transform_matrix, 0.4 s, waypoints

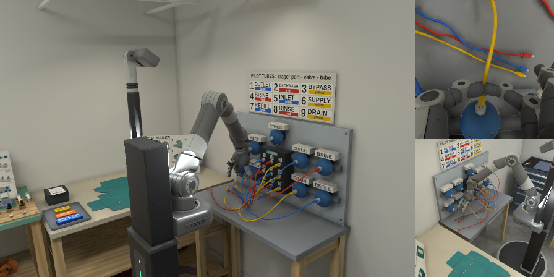R 616 241 123, 18 9 -98, 0 100 9, 0, tips 0 -12 157, 30 95 176, 0 6 159, -30 95 176. Base. Camera -611 -1155 810, 56 80 -23, 81 -58 -4
matrix: -0.983 0.001 0.184 0.616 0.018 0.995 0.093 0.241 -0.184 0.095 -0.978 0.123; gripper: 0.000; thumb: 0.000 -0.012 0.157; index: 0.030 0.095 0.176; middle: 0.000 0.006 0.159; ring: -0.030 0.095 0.176
base: 0.000 0.000 0.000

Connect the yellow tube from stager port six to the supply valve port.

matrix: -0.983 0.000 0.186 0.628 0.017 0.995 0.093 0.238 -0.185 0.095 -0.978 0.127; thumb: 0.000 -0.001 0.150; index: 0.030 0.095 0.177; middle: 0.000 -0.012 0.147
